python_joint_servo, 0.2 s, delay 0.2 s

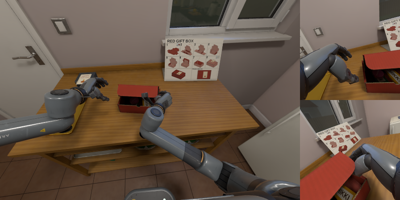R joints 16 20 -50 111 -43 -90 141, 569 -85 966, 83 22 -51, 31 -95 9, 0, tips 17 41 122, 25 58 124, 6 55 123, -13 53 121. L joints 49 96 -72 137 2 -40 125, 552 185 1029, 41 -37 -83, -91 -21 -35, 67, tips 17 -5 124, 27 -88 125, 6 -88 125, -16 -89 121. Torso joints 649. Base. Head -4 47. Camera 129 -6 1404, 68 -5 -73, -7 -100 0
right.servo_j([0.279, 0.341, -0.866, 1.934, -0.756, -1.566, 2.461])
right.gripper.move(0.000)
right.move_thumb(0.017, 0.041, 0.122)
right.move_index(0.025, 0.058, 0.124)
right.move_middle(0.006, 0.055, 0.123)
right.move_ring(-0.013, 0.053, 0.121)
left.servo_j([0.859, 1.682, -1.260, 2.395, 0.037, -0.703, 2.180])
left.gripper.move(0.067)
left.move_thumb(0.017, -0.005, 0.124)
left.move_index(0.027, -0.088, 0.125)
left.move_middle(0.006, -0.088, 0.125)
left.move_ring(-0.016, -0.089, 0.121)
torso.move(0.649)
base.move(0.000, 0.000, 0.000)
head.move(-0.071, 0.821)

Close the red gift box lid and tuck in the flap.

right.servo_j([0.280, 0.342, -0.865, 1.932, -0.747, -1.564, 2.452])
right.move_thumb(0.021, 0.071, 0.105)
right.move_index(0.023, 0.038, 0.115)
right.move_middle(0.006, 0.046, 0.118)
right.move_ring(-0.013, 0.054, 0.121)
left.servo_j([1.077, 1.602, -1.282, 2.379, 0.343, -0.782, 1.713])
left.move_index(0.027, -0.089, 0.125)
